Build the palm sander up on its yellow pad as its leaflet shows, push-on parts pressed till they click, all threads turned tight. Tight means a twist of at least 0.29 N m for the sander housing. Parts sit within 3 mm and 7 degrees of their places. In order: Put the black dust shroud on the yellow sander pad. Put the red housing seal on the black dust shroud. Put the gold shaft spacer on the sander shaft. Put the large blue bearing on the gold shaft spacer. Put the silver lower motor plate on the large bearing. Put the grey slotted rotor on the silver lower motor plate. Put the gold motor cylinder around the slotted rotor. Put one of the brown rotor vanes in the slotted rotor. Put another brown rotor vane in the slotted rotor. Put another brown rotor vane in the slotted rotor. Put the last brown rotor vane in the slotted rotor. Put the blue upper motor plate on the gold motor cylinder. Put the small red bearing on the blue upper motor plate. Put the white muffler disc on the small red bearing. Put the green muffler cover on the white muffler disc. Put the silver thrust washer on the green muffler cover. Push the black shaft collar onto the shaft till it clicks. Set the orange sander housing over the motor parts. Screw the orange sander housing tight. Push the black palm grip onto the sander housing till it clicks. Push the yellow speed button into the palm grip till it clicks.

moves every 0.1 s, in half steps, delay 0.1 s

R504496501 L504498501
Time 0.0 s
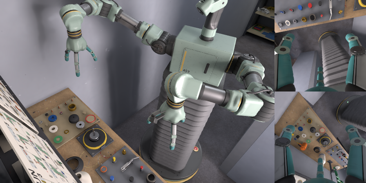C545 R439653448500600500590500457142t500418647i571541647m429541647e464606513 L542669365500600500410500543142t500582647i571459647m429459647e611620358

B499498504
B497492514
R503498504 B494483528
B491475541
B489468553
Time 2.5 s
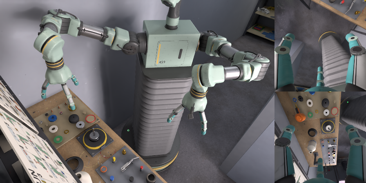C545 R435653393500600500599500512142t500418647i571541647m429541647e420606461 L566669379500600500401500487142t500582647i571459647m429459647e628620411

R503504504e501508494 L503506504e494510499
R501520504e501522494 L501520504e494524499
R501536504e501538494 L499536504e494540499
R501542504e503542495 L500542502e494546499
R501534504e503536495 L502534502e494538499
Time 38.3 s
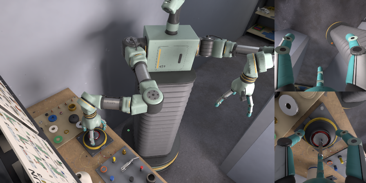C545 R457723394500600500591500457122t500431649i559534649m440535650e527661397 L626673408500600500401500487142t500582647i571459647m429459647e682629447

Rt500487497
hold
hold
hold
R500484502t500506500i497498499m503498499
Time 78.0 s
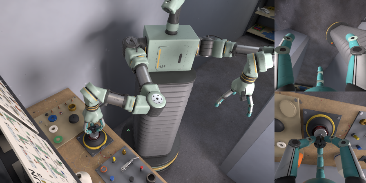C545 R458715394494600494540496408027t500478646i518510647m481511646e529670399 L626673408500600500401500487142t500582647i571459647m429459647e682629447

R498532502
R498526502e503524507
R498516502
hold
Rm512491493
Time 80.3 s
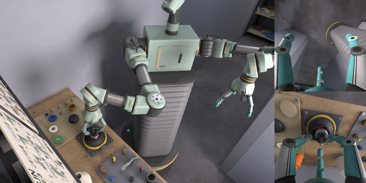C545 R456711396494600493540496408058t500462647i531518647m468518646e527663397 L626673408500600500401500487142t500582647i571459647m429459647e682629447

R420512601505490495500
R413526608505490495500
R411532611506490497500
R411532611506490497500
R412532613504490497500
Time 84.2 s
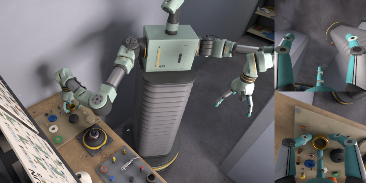C545 R416734447500600500554500416045t500470647i526515647m473515647e469675402 L626673408500600500401500487142t500582647i571459647m429459647e682629447

Rt500501500m500501500
Rt500504498i495497497m505497498
Rt500509497i490494495m510494496
Rt500510497m511493496
Rt500510497i489493496m512493496
Rt500511496i488492495m513492495
Ri486492494m514491494
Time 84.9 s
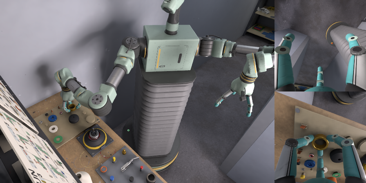C545 R416734447500600500554500416041t500472647i524514647m474515646e469675402 L626673408500600500401500487142t500582647i571459647m429459647e682629447

hold
Rt500511496
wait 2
R502484502
R504470499
R514444487
R525424471
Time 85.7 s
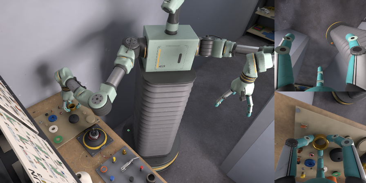C545 R416731447500600500554500416041t500472647i524514647m474515646e469672401 L626673408500600500401500487142t500582647i571459647m429459647e682629447

R544422445
R561430425
R573442413
R578448408
R580452405
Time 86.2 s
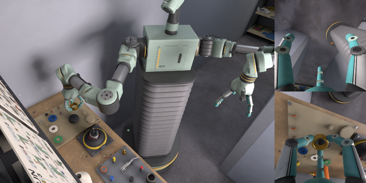C545 R426718434500600500554500416041t500472647i524514647m474515646e486661394 L626673408500600500401500487142t500582647i571459647m429459647e682629447

R579452403
R577454404
R577452404
R578454406
R580454405
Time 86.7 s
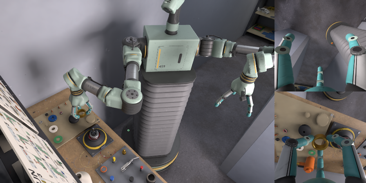C545 R442709414500600500554501416041t500472647i524514647m474515646e511656393 L626673408500600500401500487142t500582647i571459647m429459647e682629447

R579458403
R574468408
R556506430e564522516
R535544459e535548514
R515558481e520558510
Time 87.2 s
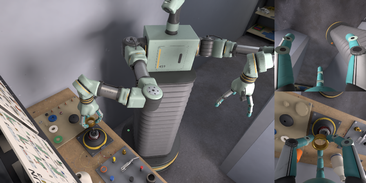C545 R457704396499600500554501416041t500472647i524514647m474515646e526657396 L626673408500600500401500487142t500582647i571459647m429459647e682629447

R503550495m513490495
R500528500
hold
hold
hold
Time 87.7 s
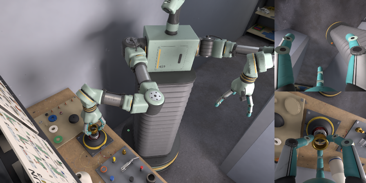C545 R458712394500600500554500416041t500472647i523514646m474514646e527663397 L626673408500600500401500487142t500582647i571459647m429459647e682629447

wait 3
R496498503
hold
R494498503
hold
hold
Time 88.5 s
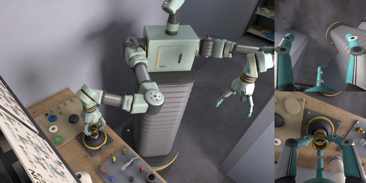C545 R458712394500600500554500416041t500472647i523514646m474514646e527663397 L626673408500600500401500487142t500582647i571459647m429459647e682629447

Rt500512496i488492495m514491494
hold
hold
R500504502
R500512500
R500526500
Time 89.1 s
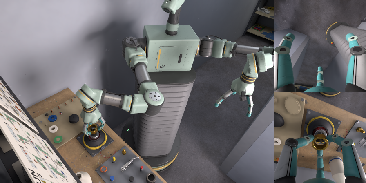C545 R458713394500600500554500416041t500472647i524514646m474515646e527664397 L626673408500600500401500487142t500582647i571459647m429459647e682629447

R500534500
R500534502
R500528502t500509497i491494497m511493496
Rt500503499i497498499m504497499
Rt500499500i501500500m499500500
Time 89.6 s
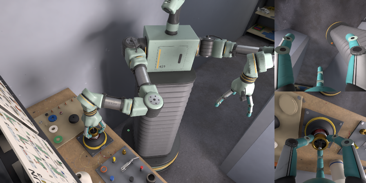C545 R458719394500600500554500416041t500472647i524514647m474515646e527670398 L626673408500600500401500487142t500582647i571459647m429459647e682629447

Rt500498500i502501500m498501500
R498498502t500497500i502502500m497502500
Ri502501500
Rt500498500
Ri502501500m501500500
Rm501500500
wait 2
R498482502
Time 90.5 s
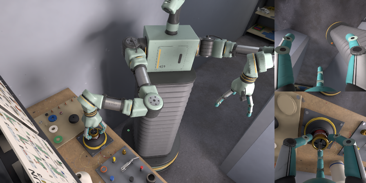C545 R458720394500600500554500416050t500467647i528517647m471517647e527670398 L626673408500600500401500487142t500582647i571459647m429459647e682629447

R496464503
R487434509
R475414517500502500500t500505500i496497500m504498500
R463422528500514500500t500513500i489493500m510494500
R451446534500528500500t500513500m510494500
